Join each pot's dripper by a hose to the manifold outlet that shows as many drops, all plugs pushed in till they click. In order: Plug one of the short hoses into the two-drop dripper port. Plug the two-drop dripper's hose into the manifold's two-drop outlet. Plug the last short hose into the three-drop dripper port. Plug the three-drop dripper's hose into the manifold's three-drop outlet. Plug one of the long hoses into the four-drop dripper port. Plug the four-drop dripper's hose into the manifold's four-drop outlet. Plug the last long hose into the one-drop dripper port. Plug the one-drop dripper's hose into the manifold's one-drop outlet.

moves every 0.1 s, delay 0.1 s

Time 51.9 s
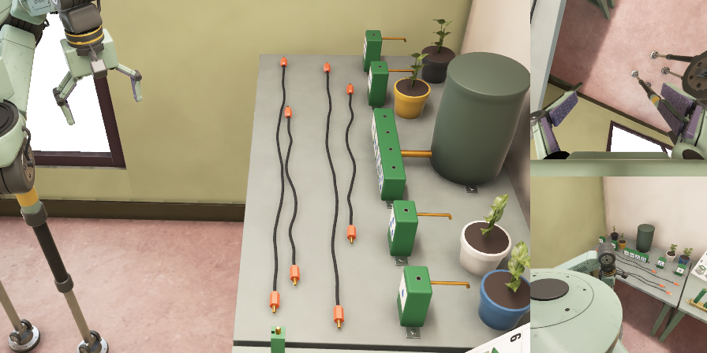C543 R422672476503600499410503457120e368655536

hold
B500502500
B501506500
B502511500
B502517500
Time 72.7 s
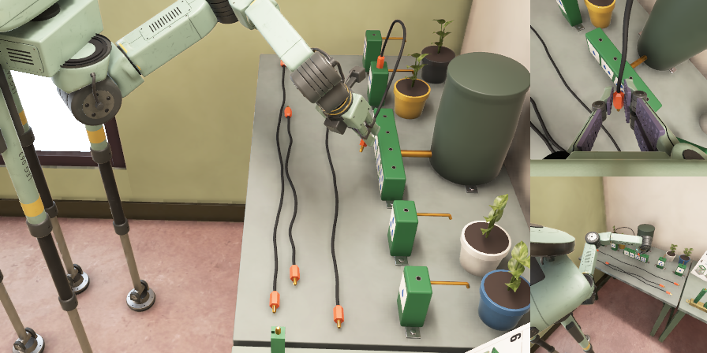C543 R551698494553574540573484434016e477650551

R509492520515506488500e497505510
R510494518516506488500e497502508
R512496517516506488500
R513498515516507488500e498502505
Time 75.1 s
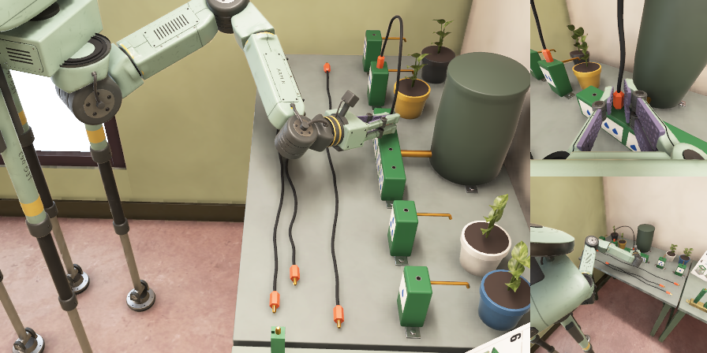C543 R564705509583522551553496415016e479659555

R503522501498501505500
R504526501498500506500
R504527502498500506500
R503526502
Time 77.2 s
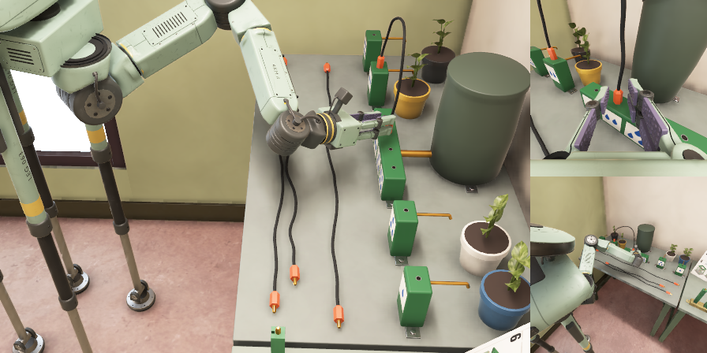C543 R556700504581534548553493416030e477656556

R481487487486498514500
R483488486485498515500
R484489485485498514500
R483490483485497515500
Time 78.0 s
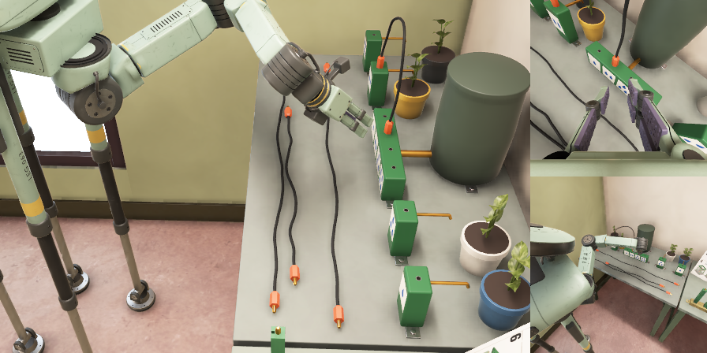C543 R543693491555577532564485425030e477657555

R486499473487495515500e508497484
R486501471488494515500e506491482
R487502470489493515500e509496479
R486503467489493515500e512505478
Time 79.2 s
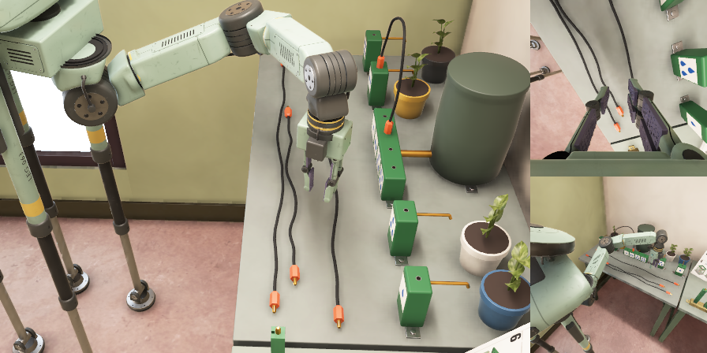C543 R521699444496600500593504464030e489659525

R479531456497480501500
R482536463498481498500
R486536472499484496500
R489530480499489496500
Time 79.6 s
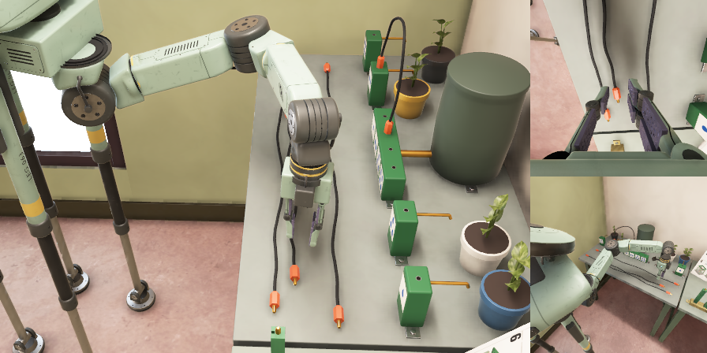C543 R513714428499600497600501491030e491663517

R494521488
R497511494
hold
hold
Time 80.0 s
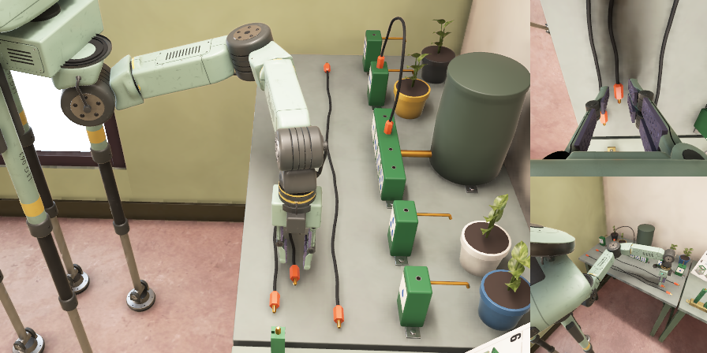C543 R511718425500600496600500493030e492665515

hold
hold
R500505501
R500511502499500500500e502509504
R500515501e502511505
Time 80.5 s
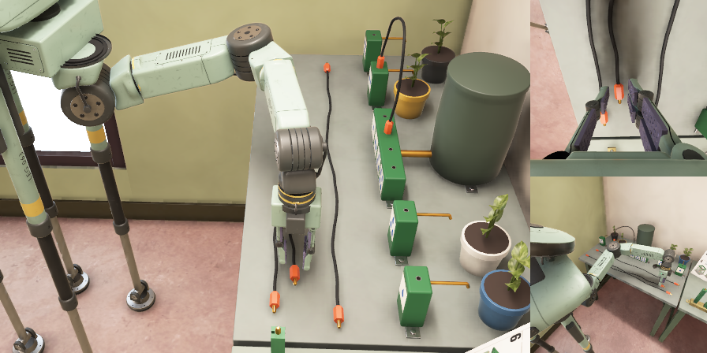C543 R511721426500600496600500493030e492666516

R501515500499500500500e502511503
R500512500
R500509501
hold
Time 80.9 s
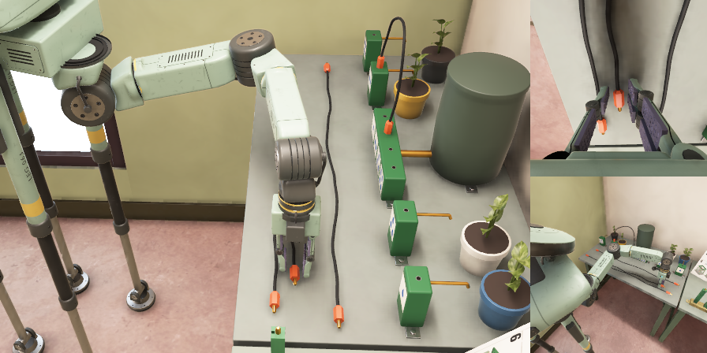C543 R511726426500600495600500493030e493670517

hold
hold
R500500500500500500470
hold
hold
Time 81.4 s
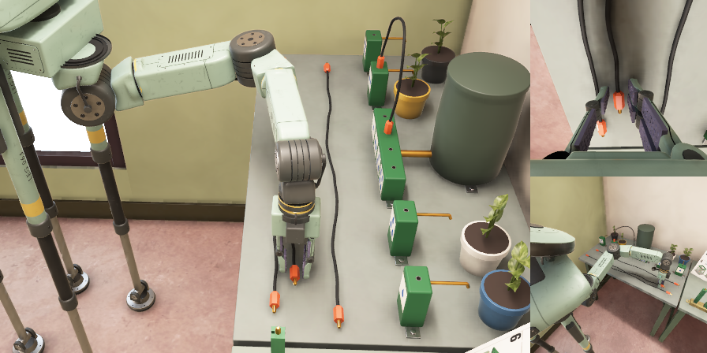C543 R511726426500600495600500493022e493670517

hold
hold
hold
hold
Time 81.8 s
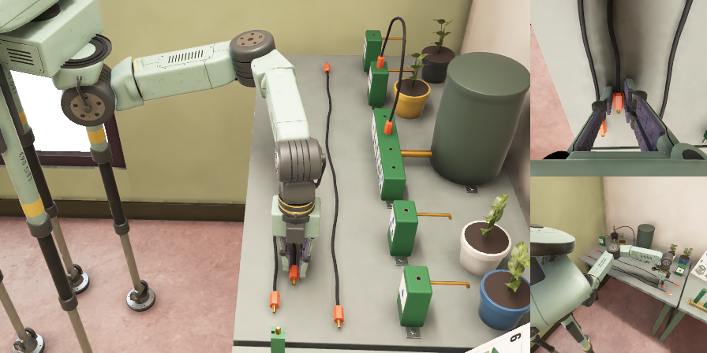C543 R511726426500600495600500493016e493670517

hold
R501497500
R502492501
R504485502501504498500
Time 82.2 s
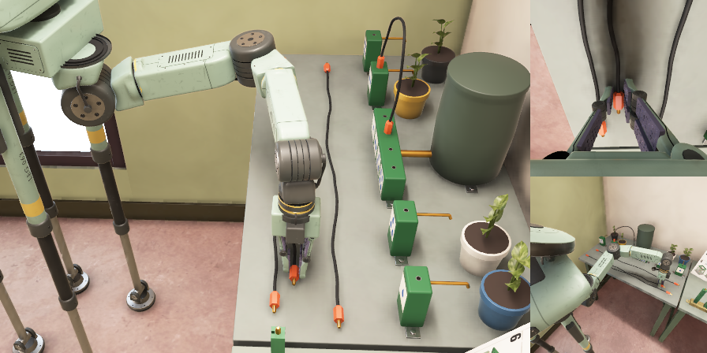C543 R512725426500600495600500493016e493669517

R507478503504510494500
R510474502506514491500
R512473503507516489500
R513475503507516488500
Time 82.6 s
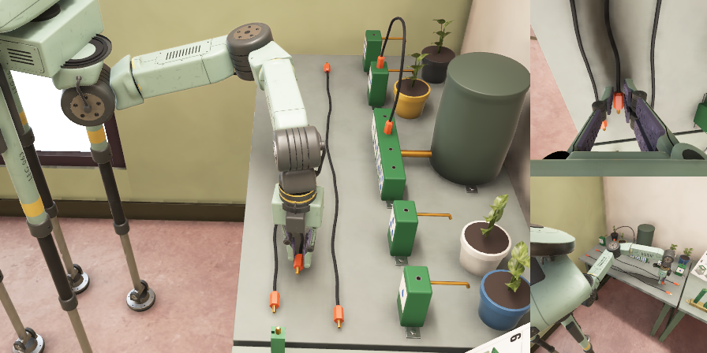C543 R515716427509600500597492479016e491662514

R513475505508515488500
R514476505508514488500
R515477506508513487500
R516479507508512486500
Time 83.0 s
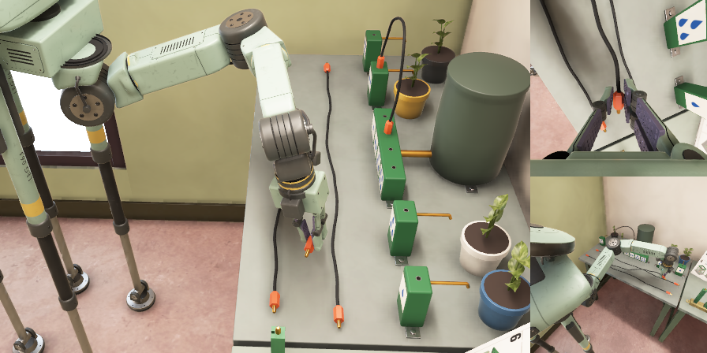C543 R521705429529595508586478455016e488654513

R517480508509512485500
R518482508510512486500e496491501
R518484508510511486500e500500502
R518485508510510485500e499498502
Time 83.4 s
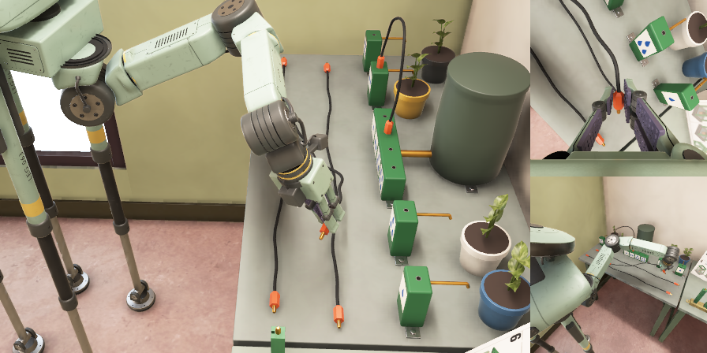C543 R529697432549586513572469438016e487650514

R518486509511509485500e498495502
R518487509512509485500e500499502
R518489508512508485500e500500502
R517491507512508485500e498496501
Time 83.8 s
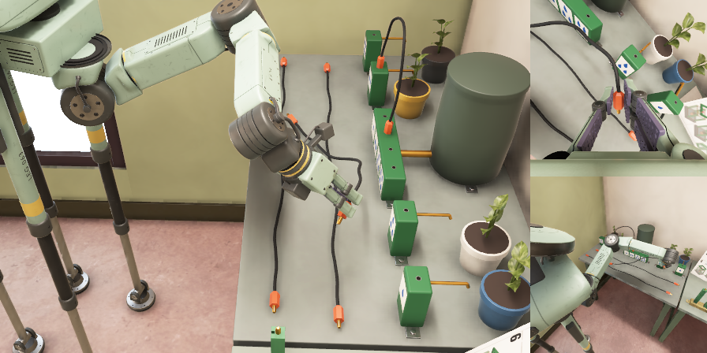C543 R536692436568571518556466424016e486649515

R517490506513507485500e500500500
R517491506514507486500e502504499
R518494505514506487500
R517494504514506486500
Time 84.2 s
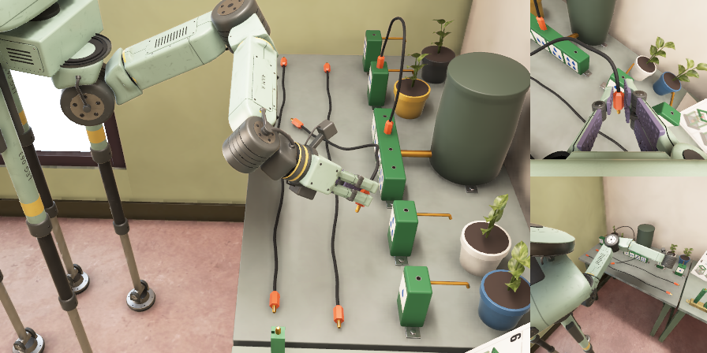C543 R543689438581555522543471415016e486649514

R517495503514505486500e501502497
R517497503515505487500e504509496
R518500502516504488500
R517500501516504488500
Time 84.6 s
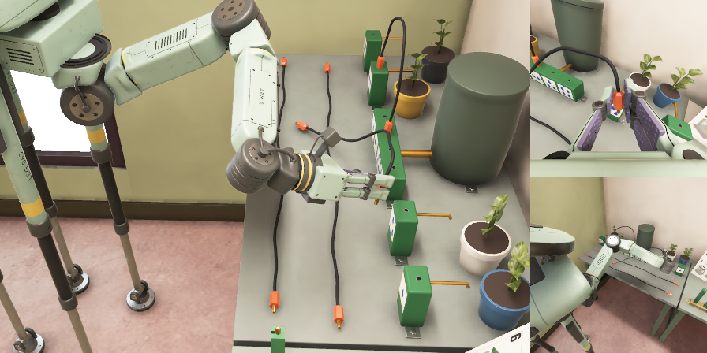C543 R551687439592531525531485406016e487650512

R516500500517504488500
R517504500516504489500
R518508500516504490500
R516510501512503493500
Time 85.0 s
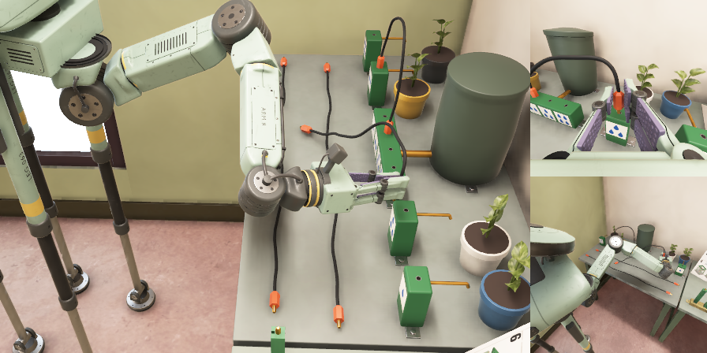C543 R558688439596510525525502403016e487650508

R509511501507501497500
R504508501
R501505500500500500500
hold
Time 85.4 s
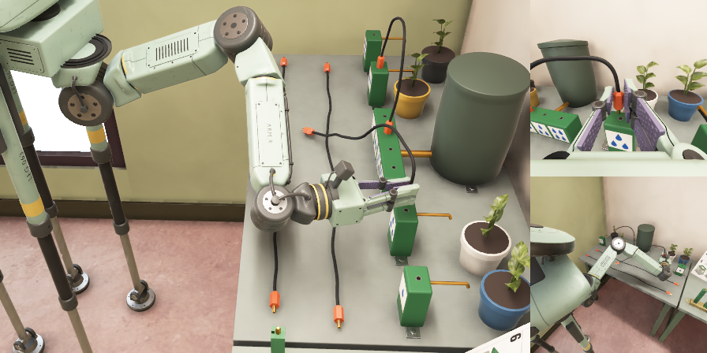C543 R561692440597505525524507403016e488652506

hold
hold
hold
R500503501497500499500
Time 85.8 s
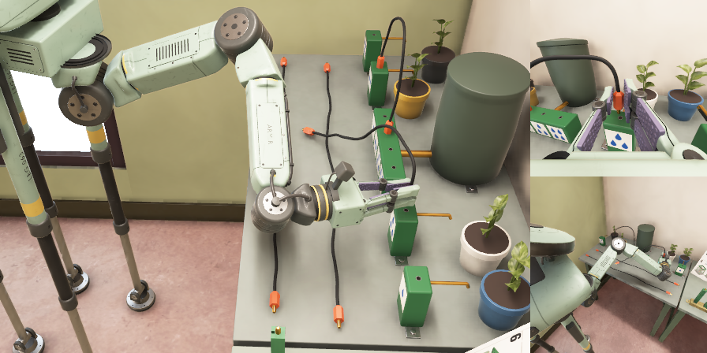C543 R560692439597505524524507403016e488652506

R501506501494500499500
R501508500494500499500
R500508500
R500508500
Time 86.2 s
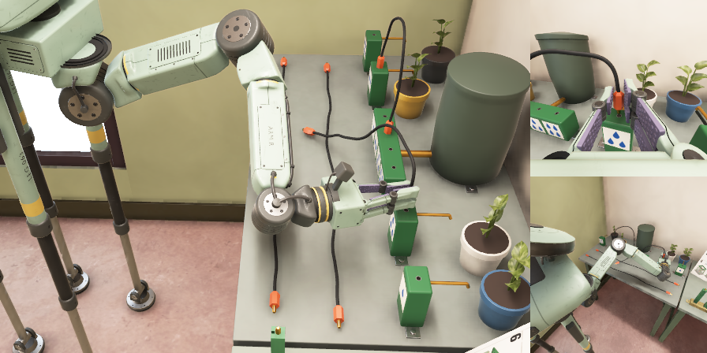C543 R561694440597506524524500403016e489655507

R500508500
R500509500500500501500
R501513500500500502500
R502516500500500504500
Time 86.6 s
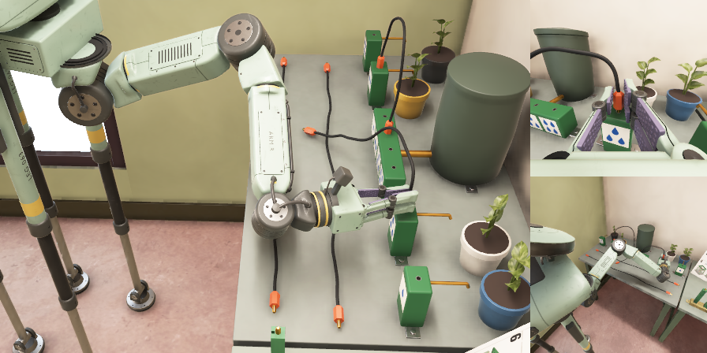C543 R561697440597505524524500403016e489657506

R502517500
R502521500500500505500
R503524501500500506500
R503525501
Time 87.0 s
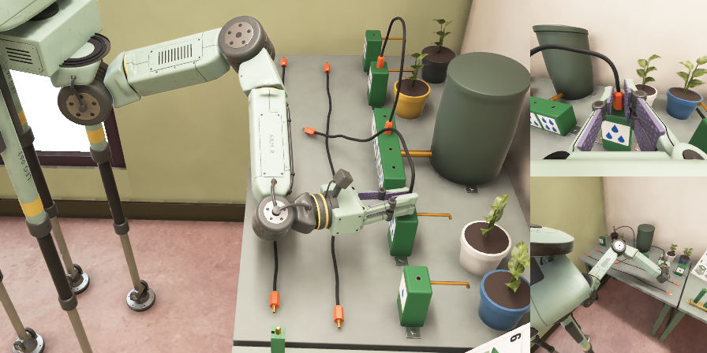C543 R561698440597506524524500403016e490658506

R503523501
R502518500
R501511500501500504500
R501504500501500502500
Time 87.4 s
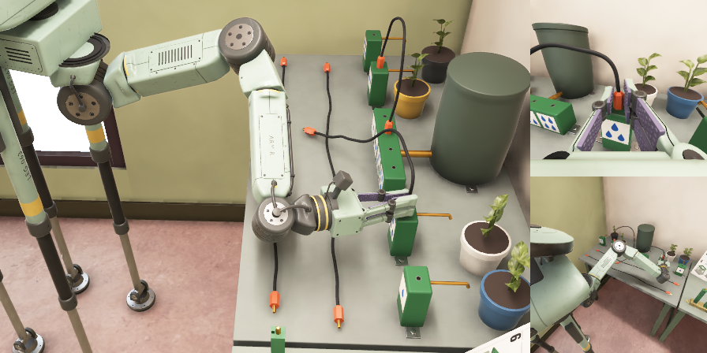C543 R561698440597506524524499403016e490658506

R500498500501500501500
R500497500
hold
hold
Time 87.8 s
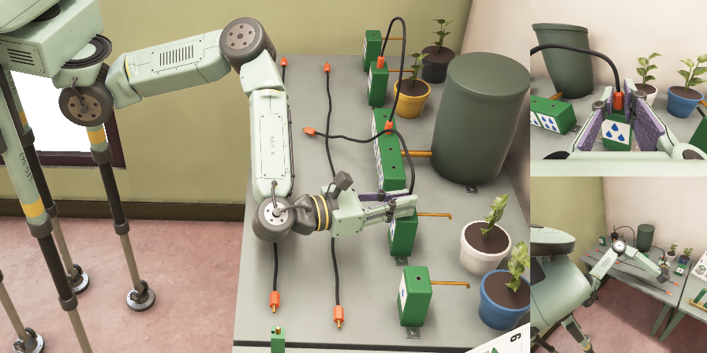C543 R561698440597506524524500403016e490658506

R499497501500500500510
R499497500500500499508
hold
hold
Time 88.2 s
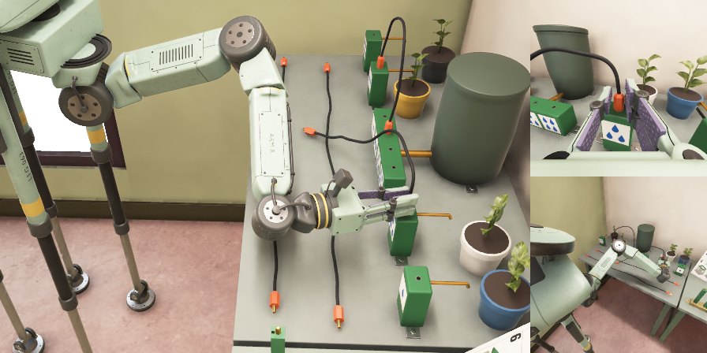C543 R560697440597505524524500403024e490657506

R497499499501500501506
R489494498e497492498
R479488495500501503500e495485501
R469483493500503507500
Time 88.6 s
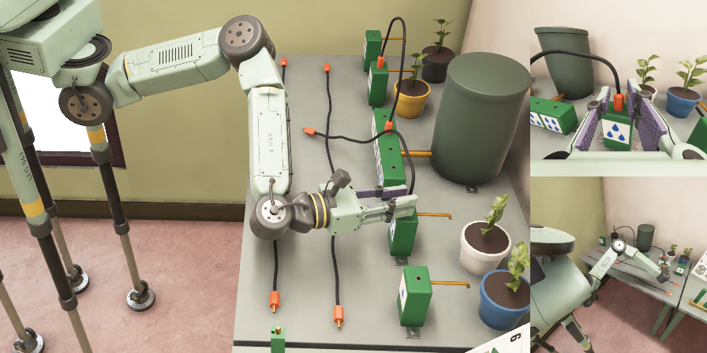C543 R558696439597506524524501403030e488654506

R463480497501505512500
R461481505501506516500e491481530
R464485516501507519500e494493545
R471492529502508519500e497509557
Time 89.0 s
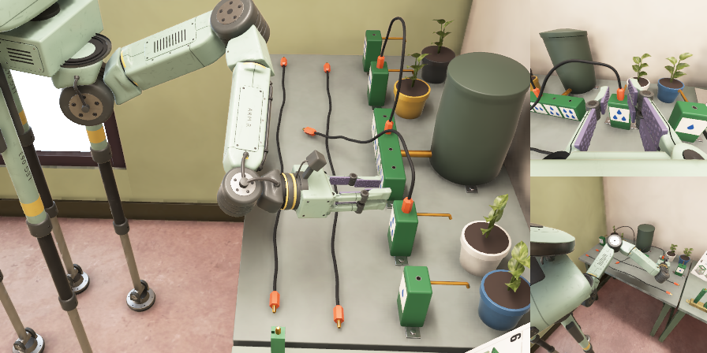C543 R542688439596523517516505401030e485647518

R479498539502508519500e493511564
R487503544502508519500e486508564
R491506546502508519500e485517563
R493508548502508519500e485528561
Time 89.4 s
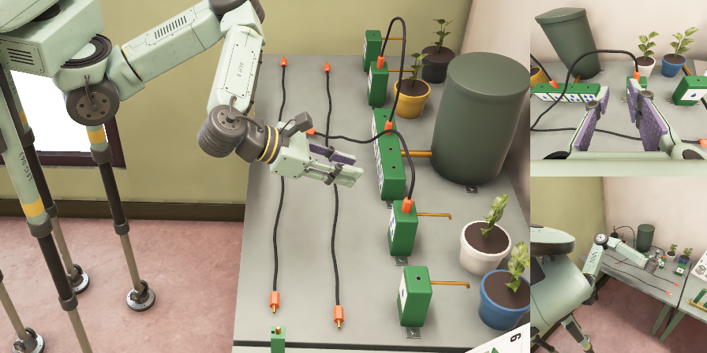C543 R534688457586551506500511401030e481652544

R495508547502508519500e481526555
R495508546503508519500e477519548
R495508547503508519500
R495508546503509519500
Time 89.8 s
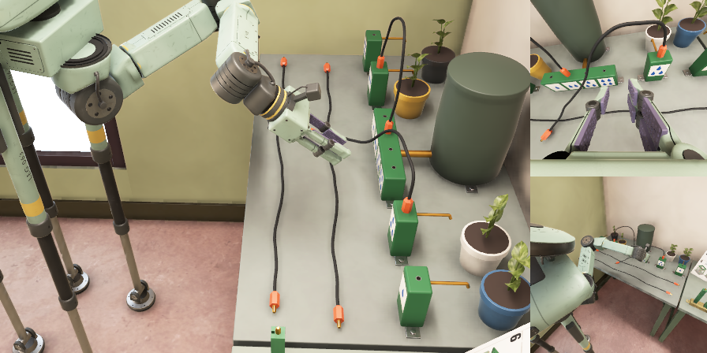C543 R532691474572569500487513402030e472661565

R496508546503509519500e473508533
R496508546503508519500e475506528
R495509545503508518500e479507522
R496511545504509518500
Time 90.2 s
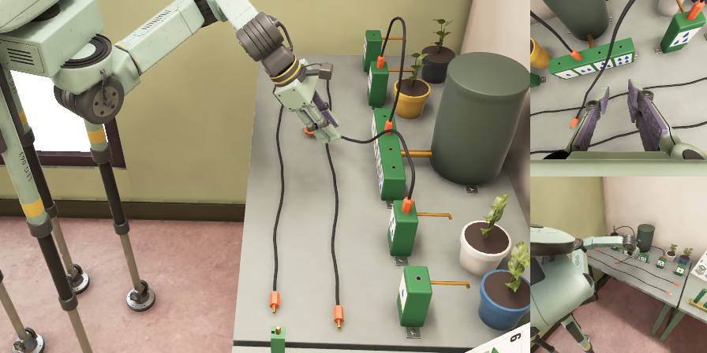C543 R530694495548587495470511405030e462665577

R496514545504509518500
R496517543504508519500
R496522541505508519500
R497526537505509518500
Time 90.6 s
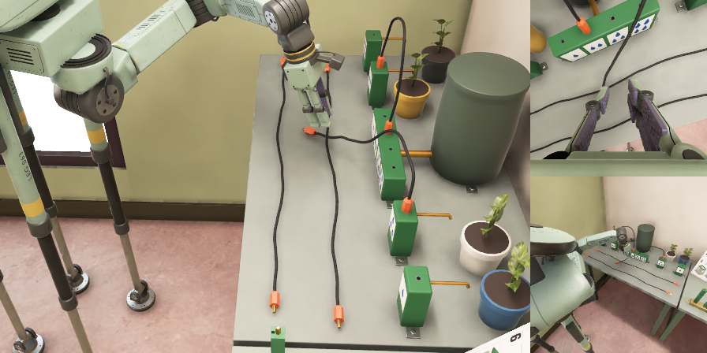C543 R528700511526596495457507410030e458669581

R497530533505509517500e499498500
R498534531505508517500e500492498
R498530525504506513500e500488497
R498523517502503507500e498494500
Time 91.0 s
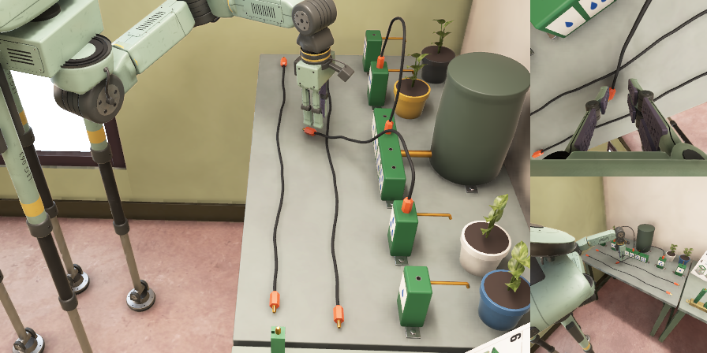C543 R527714525500600500445500417030e458667581

R498515511e496497502
R499506505501500500500e497500502
hold
hold
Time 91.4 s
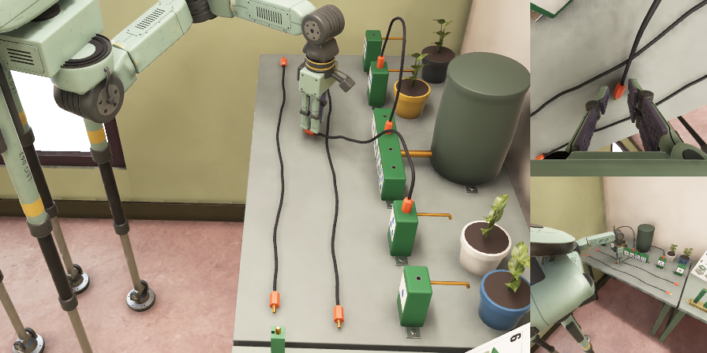C543 R527718528498600501444500417030e457667582

hold
hold
R500504498498507498500
R499508496496515496500
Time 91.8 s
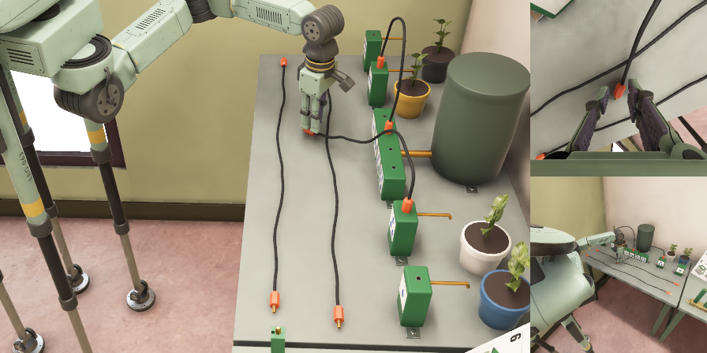C543 R527719527500600500439500421030e456668582

R499510497496519495500
R499510498496518496500
R500510498497514497500
R500510500498509498500
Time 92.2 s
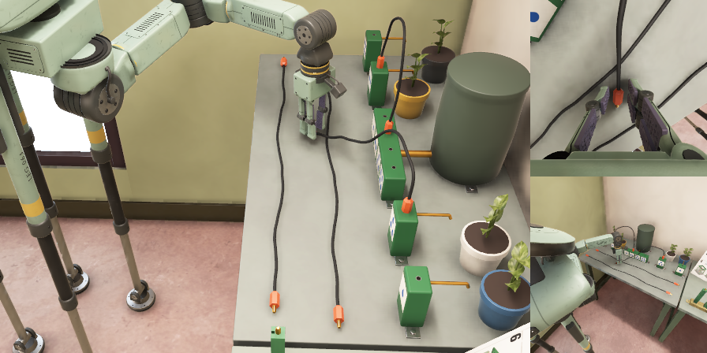C543 R526723527504600494424500436030e454673585

R500507500
hold
hold
R500500500500500500470
hold
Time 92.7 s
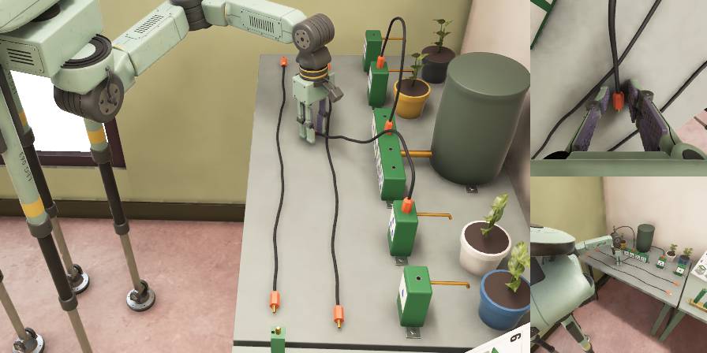C543 R526724527505600494421500438030e453675586

hold
hold
hold
hold
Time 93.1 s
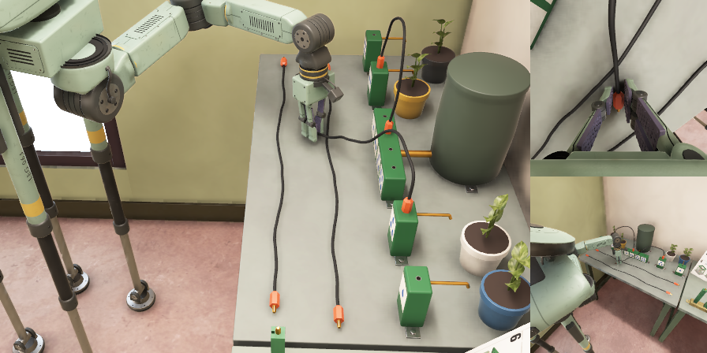C543 R526724527505600493421500438017e453675586

hold
hold
R500499500
R502492498499500499500
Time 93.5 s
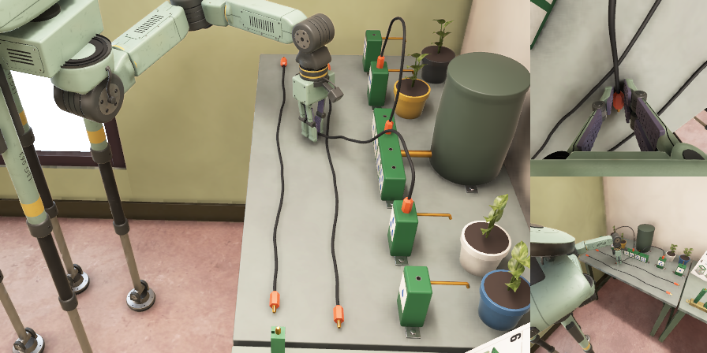C543 R526724527505600493421500438016e453674586

R504483496498499497500
R506473494494497492500
R508467493491494488500
R510467490489493485500
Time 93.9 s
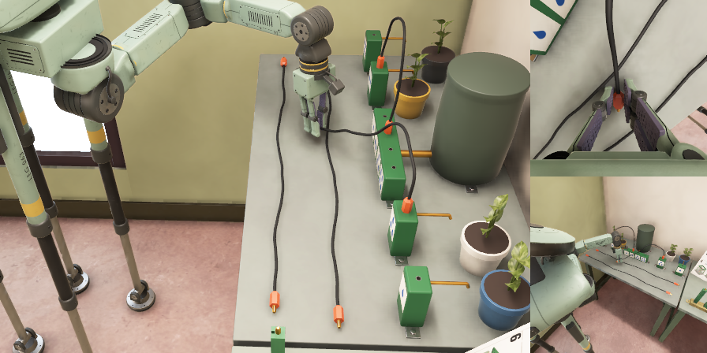C543 R529714524515598487424503435016e450673588

R513469486489493485500
R515473483488493484500
R516478482488494484500
R517482481488494484500
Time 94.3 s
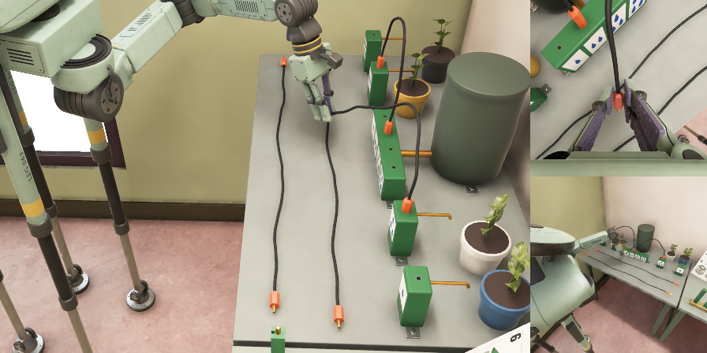C543 R534703518538589474432507427016e446675590

R518484480488493484500
R518487480488494484500
R518489480488494484500
R519491481488494484500
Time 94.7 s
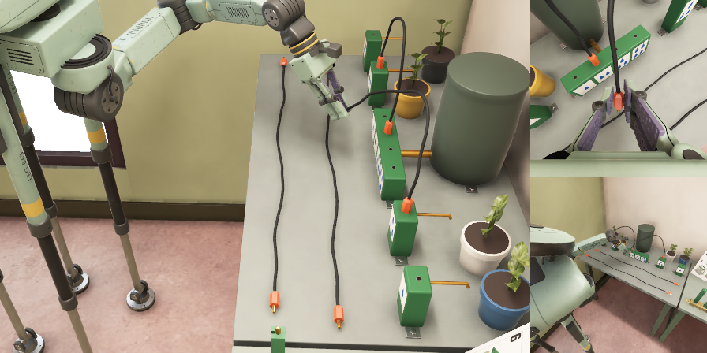C543 R542697510559573465441509420016e445682591

R520492482488493484500
R521494483488493484500
R522496484488494484500
R523499486488494484500
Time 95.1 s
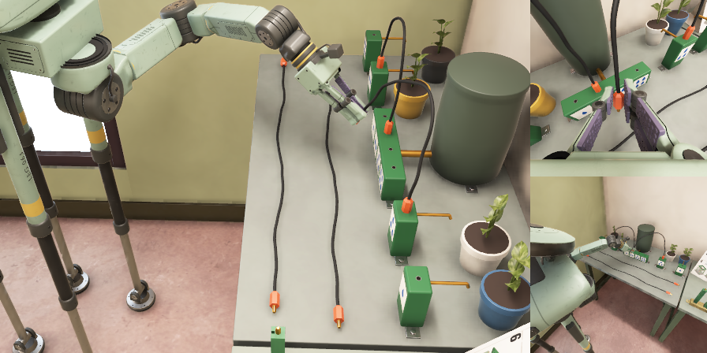C543 R551695503576552460450506413016e447692590

R524501488488494484500
R525505489488494484500
R524508490489494485500
R518511493493496490500
